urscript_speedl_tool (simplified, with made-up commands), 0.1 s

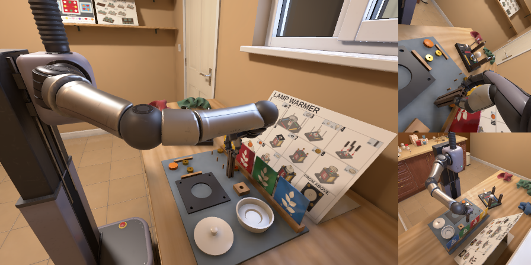R 121 346 516, 0 100 0, -37 0 93, 15, tips 13 26 104, 20 54 105, 6 54 105, -8 34 52. Base. Camera 458, 1 47 88, 100 -2 0

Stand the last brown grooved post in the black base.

speedl(in_tool([0.000, 0.000, -0.070, 0.00, 0.00, 0.00]), a=5)
rq_move(254)
set_thumb([0.000, 0.000, 0.000])
set_index([0.000, 0.000, 0.000])
set_middle([0.000, 0.000, 0.000])
set_ring([0.000, 0.000, 0.000])
set_base([0.000, 0.000, 0.00])
